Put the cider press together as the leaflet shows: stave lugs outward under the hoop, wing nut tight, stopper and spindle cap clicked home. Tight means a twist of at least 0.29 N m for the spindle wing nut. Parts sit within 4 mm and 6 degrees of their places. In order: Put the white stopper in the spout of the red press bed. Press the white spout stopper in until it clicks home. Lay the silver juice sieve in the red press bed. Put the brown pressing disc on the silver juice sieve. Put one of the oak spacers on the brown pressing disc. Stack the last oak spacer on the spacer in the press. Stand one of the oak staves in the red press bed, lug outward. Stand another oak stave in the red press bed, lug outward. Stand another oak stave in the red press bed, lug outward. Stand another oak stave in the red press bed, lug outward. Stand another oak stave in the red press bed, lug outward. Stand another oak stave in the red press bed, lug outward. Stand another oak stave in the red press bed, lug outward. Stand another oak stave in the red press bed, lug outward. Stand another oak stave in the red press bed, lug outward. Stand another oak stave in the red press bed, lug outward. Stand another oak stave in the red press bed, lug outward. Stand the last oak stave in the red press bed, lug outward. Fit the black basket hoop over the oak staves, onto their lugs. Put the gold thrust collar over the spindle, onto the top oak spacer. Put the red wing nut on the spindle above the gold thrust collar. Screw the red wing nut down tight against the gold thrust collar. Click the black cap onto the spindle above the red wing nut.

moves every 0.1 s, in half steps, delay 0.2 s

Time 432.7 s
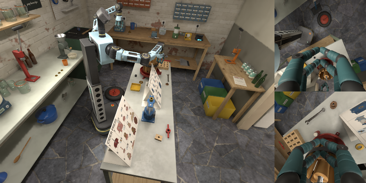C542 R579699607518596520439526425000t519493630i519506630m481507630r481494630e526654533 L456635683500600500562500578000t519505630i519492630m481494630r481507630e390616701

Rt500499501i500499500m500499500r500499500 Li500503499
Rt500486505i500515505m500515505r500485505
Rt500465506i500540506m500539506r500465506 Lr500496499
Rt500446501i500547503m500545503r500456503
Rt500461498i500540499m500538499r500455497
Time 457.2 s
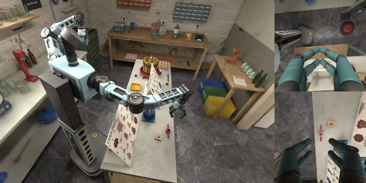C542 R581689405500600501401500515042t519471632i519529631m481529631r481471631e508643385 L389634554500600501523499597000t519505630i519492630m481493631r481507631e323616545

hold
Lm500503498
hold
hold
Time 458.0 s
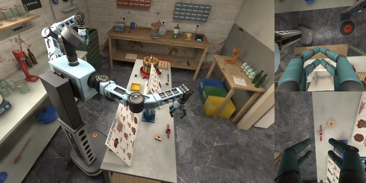C542 R582690406500600500401500515042t519471632i519529631m481529631r481471631e508643385 L390635556500600500523500597000t519505630i519492630m481493630r481507630e323616545

hold
R496500498 L496502498
R496512500e502514501 L496514500e502514501
R497528501e502532501 L497532501e502532501
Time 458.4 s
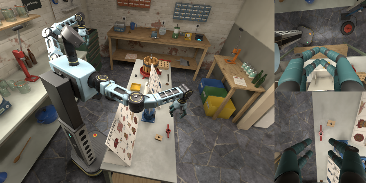C542 R582690406500600500401500515042t519471632i519529631m481529631r481471631e508643385 L390635556500600500523500597000t519505630i519492630m481493630r481507630e323616545

R497542501e502546501 L496544500e502544501
R498542499e502546501 L496542498e502544501
R498530499e502534501 L496530498e501532498
R496514498
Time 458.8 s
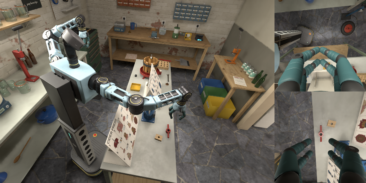C542 R582695406500600500401500515042t519471632i519529631m481529631r481471631e508647386 L390641556500600500523500597000t519505630i519492630m481493630r481507630e323620545

Li500504499
hold
hold
Li500504498
hold
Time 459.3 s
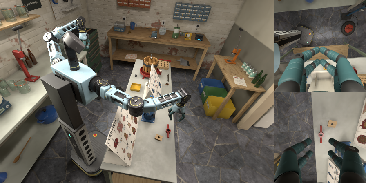C542 R582698406500600500401500515042t519471632i519529631m481529631r481471631e508652386 L390643556500600500523500597000t519505630i519492631m481493630r481507630e323624545

R497508501
R496526503 Lr500496499
R494554506
R493584510 Lm500504499
R492612514
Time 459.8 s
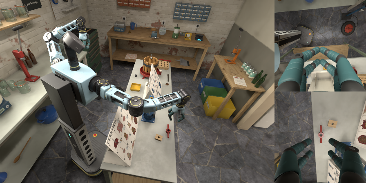C542 R582701407500600500401500515042t519471632i519529631m481529631r481471631e508652385 L390643556500600500523500597000t519505630i519492630m481493630r481507630e323624545

R490628518
R490634518
R490630518
R492614514
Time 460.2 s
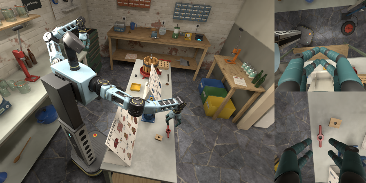C542 R581721409500600500401500515043t519471632i519529631m481529631r481471631e508653386 L390643556500600500523500597000t519505630i519492630m481494631r481507631e323624545

R494588511 Li500503498
R494556506
R496528503 Li500503499
hold
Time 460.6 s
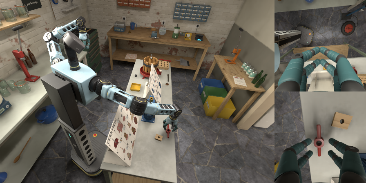C542 R580742412500600500401500515043t519471632i519529631m481529631r481471631e512657392 L390643556500600500523500597000t519505630i519492630m481494631r481507631e323624545

hold
Lm500503498
hold
Lr500497498
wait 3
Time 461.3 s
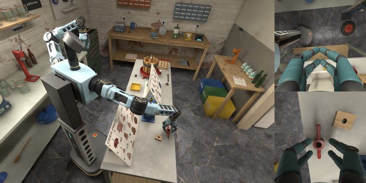C542 R580743412500600500401500515043t519471632i519529631m481529631r481471631e512657392 L390643556500600500523500597000t519505630i519492630m481494630r481507630e323624545

hold
R495496502
R494496503
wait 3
R503510504
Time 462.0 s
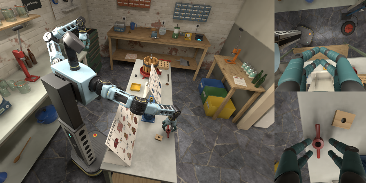C542 R579743413500600500401500515043t519471632i519529631m481529631r481471631e512657392 L390643556500600500523500597000t519505630i519492630m481494630r481507630e323624545

R506522510
R508534511500498500500
R507540508
R503540506
R499534502498500499500
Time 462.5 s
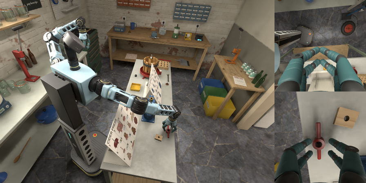C542 R581746414500600500401500515043t519471632i519529631m481529631r481471631e514659395 L390643556500600500523500597000t519505630i519492630m481494630r481507630e323624545

R497520501
hold
Li500504498
hold
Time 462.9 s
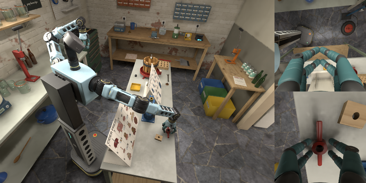C542 R581753415500600500401500515043t519471632i519529631m481529631r481471631e515662399 L390643556500600500523500597000t519505630i519492630m481494630r481507630e323624545

R498498499
Li500504499
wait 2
Rt500513500i500488500m500488500r500512500
hold
Rt500513500i500487500m500487500r500513500
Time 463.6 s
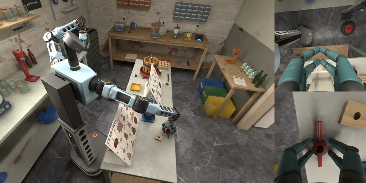C542 R581753415500600500401500515042t519471632i519529631m481529631r481471631e515662399 L390643556500600500523500597000t519505630i519492631m481494630r481507630e323624545

Rt500503498i500496498m500496498r500504498
Rt500507496i500488495m500490495r500510495
Rt500513493i500480490m500482491r500518491
R497484501i500480491m500482492 L496500500
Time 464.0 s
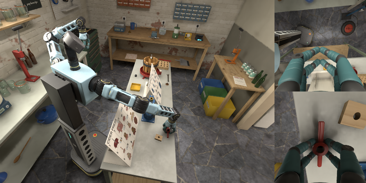C542 R581753415500600500401500515023t519481632i519520632m481519631r481482631e515662399 L390643556500600500523500597000t519505630i519492631m481494630r481507630e323624545

R497462501t500514495i500480492m500481492r500518493 Li500503498
R496426500
R496388498
R496360500500498500500t499515494i500478490m500478490r500520491
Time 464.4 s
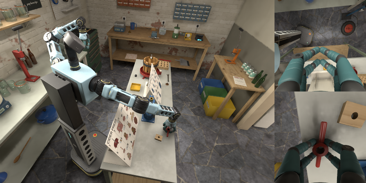C542 R581750415500600499401500515017t519484630i519516630m481516630r481485629e515661398 L390644556500600500523500597000t519505630i519492630m481494630r481507630e323624545

R495344504500494500500t499517493i500475488m500475488r500523489
R489344521502476501500t499518492i500472486m500472486r500526487
R481352547502450501500
R471370575499420502500i500473486m500473486r500525487
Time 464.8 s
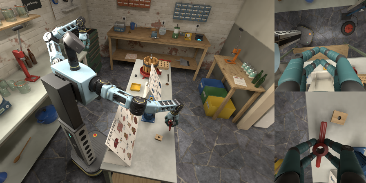C542 R581723416501600500400501510016t519484630i519516630m481516630r481485630e510653388 L390643556500600500523500597000t519505630i519492630m481494630r481507630e323624545

R463392598499398502500
R456416610499384502500
R454436614499376502500
R453448616500374500500
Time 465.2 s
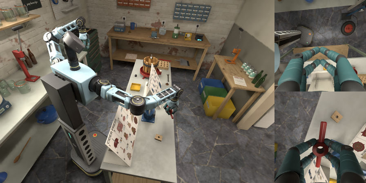C542 R575703431501600500410500456015t519484630i519516630m481516630r481485630e511652390 L390644556500600500523500597000t519505630i519492630m481494630r481507630e323624545

R453454616502374501500
R453458616502376501500e528502556 Lr500496499
R453460616501376503500e529498564 Le500496500
R453460616500378500500e527496572
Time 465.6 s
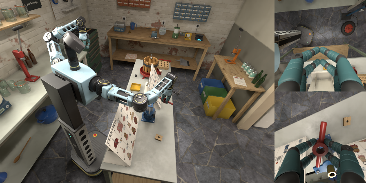C542 R568694452500600500467500406015t519484630i519516630m481516630r481485630e515653397 L390643556500600500523500597000t519505630i519492630m481494630r481507630e323624545

R456460615500378500500e522494576
R456460615500378500500
R454460614502376501500
R454460614502376501500
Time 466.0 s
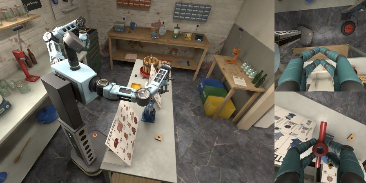C542 R560688473500600499541499409015t519484630i519516630m481516630r481485630e520652411 L390644556500600500523500597000t519505630i519492630m481493630r481506630e323624545

R454460614502376501500
R454460614502376501500
R454460614503376499500
R453460611501380498500 Li500504499
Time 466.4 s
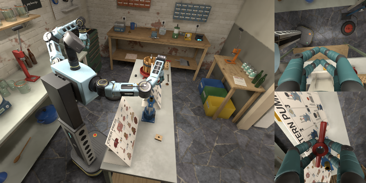C542 R554682491500600500589500455015t519484630i519516630m481516630r481485630e522651423 L390644556500600500523500597000t519505630i519492630m481493630r481506630e323624545

R456462606501384498500
R462468591500400500500
R471474571502420501500
R480482546503448499500
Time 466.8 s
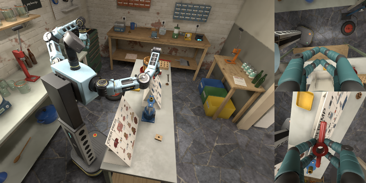C542 R545675513500600499594501533015t519484630i519516630m481516630r481485630e519646446 L390644557500600500523500597000t519505630i519492630m481493630r481506630e323624545

hold
R495494504501492498500
hold
hold
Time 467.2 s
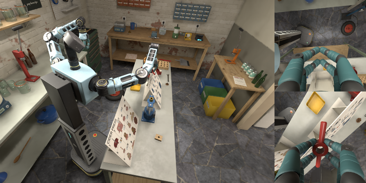C542 R543673519500600500584500554015t519484630i519516630m481516630r481485630e516644452 L390644557500600500523500597000t519505630i519492631m481493630r481506630e323624545

R497498496
hold
hold
Lr500497499 B502502500
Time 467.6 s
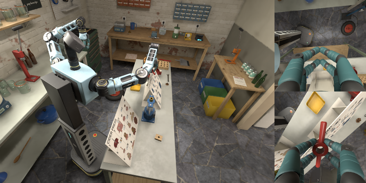C542 R543673519500600500584500554015t519484630i519516630m481516630r481485630e516644452 L390644556500600500523500597000t519505630i519492631m481493630r481506630e323624545

B509506499
B519512497
B528519496
B536524496
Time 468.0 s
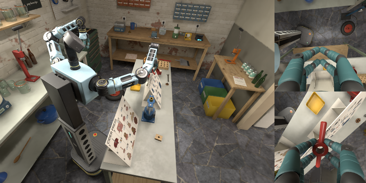C542 R543673520500600501584500554015t519484630i519516630m481516630r481485630e516644453 L390643558500600500523500597000t519505630i519492631m481493630r481507631e323624547

B543529495
Ri501473485m501473486r501525487 B548532494
B550534493
B551534494
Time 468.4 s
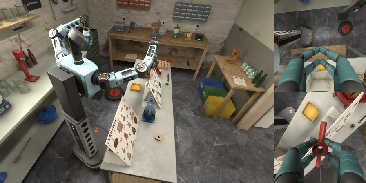C542 R544673539500600500585500553015t519484630i519516630m481516630r481485630e516644470 L392644579500600500525500597000t519505630i519492631m481493630r481507631e324624565

Ri501473485m501473486r501525487 B550533494
Ri501473486m501473486r501525487 B546530494
Ri501473485m501473485r501525487 B540527495
Ri501473485m501473486r501525487 Li500503498 B533522496
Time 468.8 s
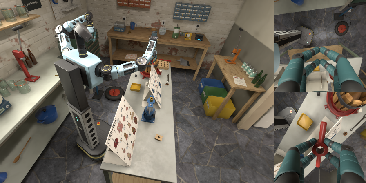C542 R546673565500600500586500551015t519484630i519516630m481516630r481485630e517644498 L395644608500600500527500596000t519505630i519492631m481493630r481507631e327624599

Ri501473485m501473486r501525487 B525517497
Ri501473485m501473486r501525487 B516510498
Ri501473485m501473485r501525487 Li500503499 B507505499
Ri501473485m501473485r501525487 B507505499
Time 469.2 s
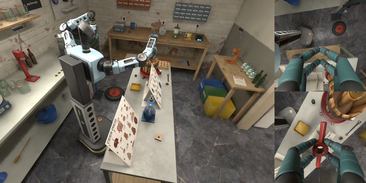C542 R547673577500600500587500550015t519484630i519516630m481516630r481485630e518644508 L396644621500600500528500596000t519505630i519492630m481493630r481507631e328624611

Ri501473485m501473485r501525487 B514511498
Ri501473485m501473486r502525487 B524518496
Ri502473485m502473486r502525487 B533525495
Ri502473485m502473485r502525487 B541531495
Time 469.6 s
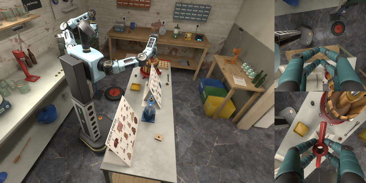C542 R548673579500600501587500550015t519484630i519515630m481516630r481485630e518644514 L397643624500600501528499596000t519505630i519492630m481493630r481507631e329624617

Ri502473485m502473485r502525487 Li500504499 B546536494
Ri502473485m502473485r502525487 B549538493
Ri502473485m502473485r502525487 B550538493
Ri502473485m502473485r502525487 B548537494
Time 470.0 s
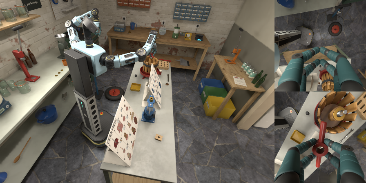C542 R548673602500600500588500548015t519484630i519515630m481516630r481485630e517644533 L398644650500600500530500595000t519505630i519492630m481493630r481507631e330624639

Ri502473485m502473485r502525487 B545535494
Ri502473485m502473485r502525487 Lm500504499 B540531495
Ri502473485m502473485r502525487 B533525496
Ri502473485m502473485r502525487 B524518497
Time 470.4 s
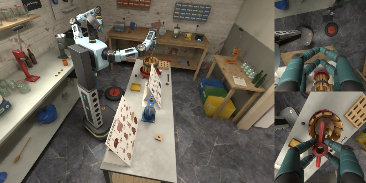C542 R549673624500600500589500546015t519484630i519515630m481516630r481485630e517644556 L400644675500600500532500595000t519505630i519492631m481493630r481507631e332624666

Ri502473485m502473485r502525487 Lr500496498 B515511498
Ri502473485m502473485r502525487
Ri502473485m502473485r502525487
Ri502473485m502473485r502525487
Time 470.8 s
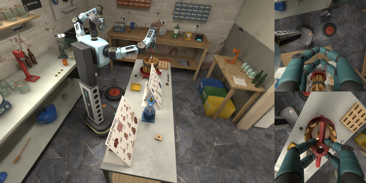C542 R550673635500600500589500546015t519484630i519515630m481516630r481485630e518644568 L401644687500600500532500595000t519505630i519492631m481494631r481507631e333624680

Ri502473485m502473485r502525487
Ri502473485m502473485r502525487
Ri502473485m502473485r502525487
Ri502473485m502473485r502525487
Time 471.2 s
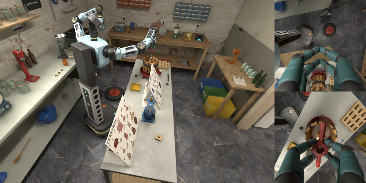C542 R550673633500600500589500546015t519484630i519515630m481516630r481485630e517644569 L401643685500600500532500595000t519505630i519492631m481494631r481506630e334624681

Ri502473485m502473485r502525487
Ri502473485m502473485r502525487
Ri502473485m502473485r502525487 Lm500503498
Ri502473485m502473485r502525487
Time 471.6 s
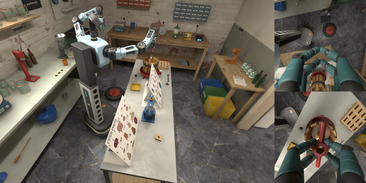C542 R550673634500600500589500546015t519484630i519515630m481516630r481485630e517644569 L401644686500600500532500595000t519505630i519492631m481494631r481506630e334624681

Ri502473485m502473485r502525487
R500502496i502473485m502473485r502525487 Lr500497499
R504516486i502473485m502473485r502525487
R510530476i502473485m502473485r502525487e507506475
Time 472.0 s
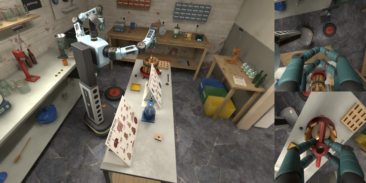C542 R550673634500600500589500546015t519484630i519515630m481516630r481485630e517644569 L402644686500600500532500595000t519505630i519492631m481493630r481506630e334624681

R514538471i502473485m502473485r502525487
R514534473i502473485m502473485r502525487
R507520483i502473485m502473485r502525487 Li500503498
Ri502473485m502473485r502525487
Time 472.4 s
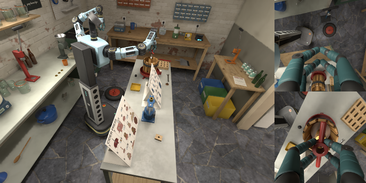C542 R553679630500600500589500546015t519484630i519515630m481516630r481485630e519646565 L401644686500600500532500595000t519505630i519492631m481493630r481507630e334624681

Ri502473485m502473485r502525487
Ri502473485m502473485r502525487
Ri502473485m502473485r502525487
R497498497i502473485m502473485r502525487
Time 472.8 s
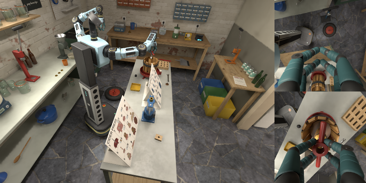C542 R553681629500600500589500546015t519484630i519515630m481516630r481485630e519647563 L402644686500600500532500595000t519505630i519492630m481493630r481507630e334624681

Ri502473485m502473485r503525487
Ri502473485m502473485r503525487
Ri503473485m503473485r503525487
Ri503473485m503473485r503525487
Ri503473485m503473485r503525487
Ri503473485m503473485r503525487
Ri503473485m503473485r503525487
Rt498518492i503473485m503473485r503525487
R497498497i503473485m503473485r503525487
Ri503473485m503472485r503525487
Rt499517493i503473485m503472485r503525487
Ri503473485m503472485r503525487
Ri503473485m503472485r503525487
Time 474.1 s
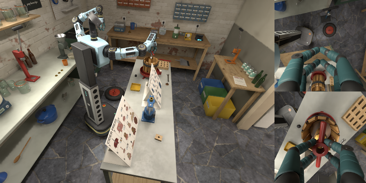C542 R553681629500600500589500546016t518484630i519515630m481516630r481485629e519647563 L401644686500600500532500595000t519505630i519492630m481493630r481507630e334624681

Ri503473485m503473485r503525487
R499498497i503473485m503473485r503525487 Lm500504499
R500498496i503473485m503473485r503525487
R501500494502502501500i503473485m503472485r503525487
R501502494i503473485m503472485r503525487
R500504496i503473485m503473485r503525487
R499506497i503473485m503473485r503525487
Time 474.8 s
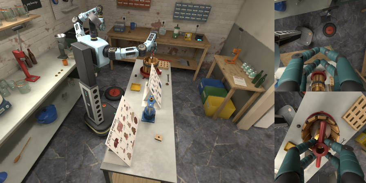C542 R554681628500600500589500545016t519484630i519515630m481516630r481485630e519647563 L401644686500600500532500595000t519505630i519492630m481494630r481507631e334624681

R499508497i503473485m503472485r503525487
R497510497i503473485m503472485r503525487 Li500504499
R497510497i503473485m503472485r503525487
R496510498i503473485m503473485r503525487
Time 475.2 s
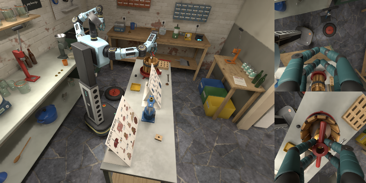C542 R554683628499600501589500545016t519484630i519515630m481516630r481485630e519648562 L402644686500600500532500595000t519505630i519492630m481494630r481507631e334624681

R498510499i503473485m503473485r503525487
R498510499i503473485m503472485r503525487
R497512497i503473485m503472485r503525487
R497512497i503473485m503472485r503525487
